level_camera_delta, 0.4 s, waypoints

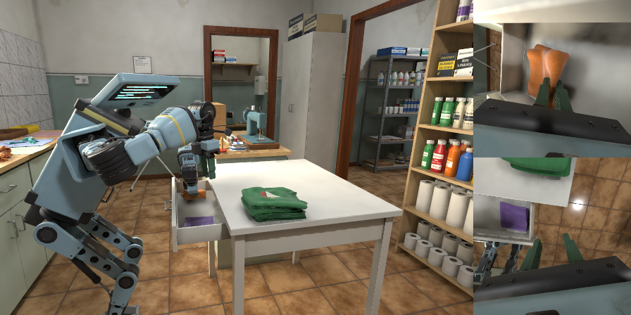R -94 279 875, 9 100 2, 56 -3 -83, 42. L -221 541 1342, 0 78 62, 18 61 -77, 12. Base. Camera 1291, 0 25 97, 100 -1 0

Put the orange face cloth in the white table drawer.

L501497496497500498529 B500500500
